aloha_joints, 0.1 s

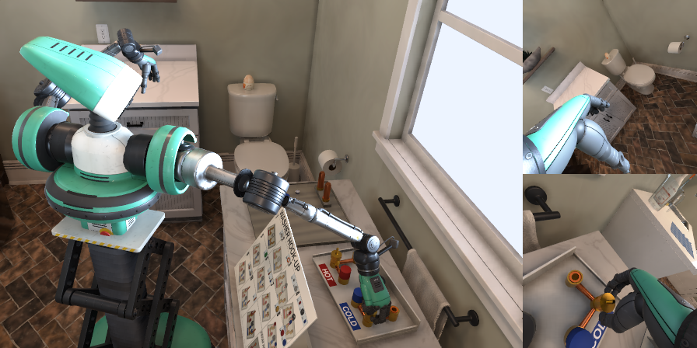R joints 74 117 -119 62 90 -53 93, -52 -821 875, 10 10 -99, -77 -62 -14, 33, tips 14 22 125, 24 71 126, 6 70 125, -10 43 56, -22 42 51. L joints 94 32 -55 104 62 -108 59, 489 83 1238, 0 0 -100, -100 0 0, 96, tips 15 12 123, 21 -106 124, 4 -106 125, -13 -107 122, -28 -104 102. Torso joints 308. Base. Camera -917 -646 1884, 81 16 -56, 22 -97 4
[1.640, 0.550, -0.967, 1.817, 1.084, -1.893, 1.021, 1.00, 0.015, 0.012, 0.123, 0.021, -0.106, 0.124, 0.004, -0.106, 0.125, -0.013, -0.107, 0.122, -0.028, -0.104, 0.102, 1.285, 2.039, -2.075, 1.073, 1.569, -0.924, 1.620, 0.35, 0.014, 0.022, 0.125, 0.024, 0.071, 0.126, 0.006, 0.070, 0.125, -0.010, 0.043, 0.056, -0.022, 0.042, 0.051, 0.308, 0.000, 0.000, 0.000]

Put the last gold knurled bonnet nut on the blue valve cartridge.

[1.640, 0.550, -0.968, 1.817, 1.084, -1.892, 1.021, 1.00, 0.015, 0.012, 0.123, 0.021, -0.106, 0.124, 0.004, -0.106, 0.125, -0.013, -0.107, 0.122, -0.028, -0.104, 0.102, 1.391, 2.139, -2.094, 1.095, 1.620, -0.752, 1.072, 0.42, 0.014, 0.019, 0.125, 0.024, 0.074, 0.126, 0.006, 0.075, 0.125, -0.010, 0.042, 0.058, -0.022, 0.041, 0.052, 0.308, 0.000, 0.000, 0.000]
